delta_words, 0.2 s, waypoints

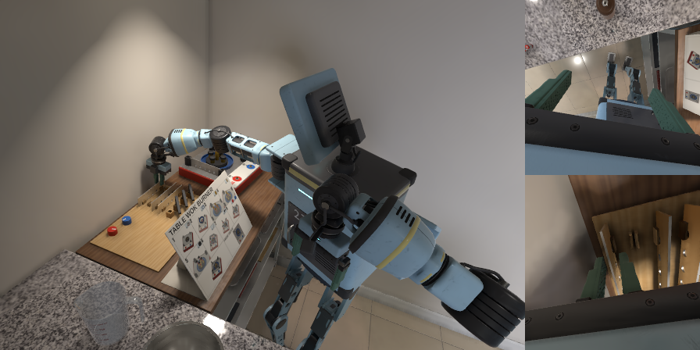R -432 880 1225, -7 100 2, 93 8 -36, 20. L 177 538 462, 0 100 0, -65 0 76, 110. Base. Camera 1825, 5 54 84, 99 -10 0

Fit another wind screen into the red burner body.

R down 6 away 1 L right 0 B500500500
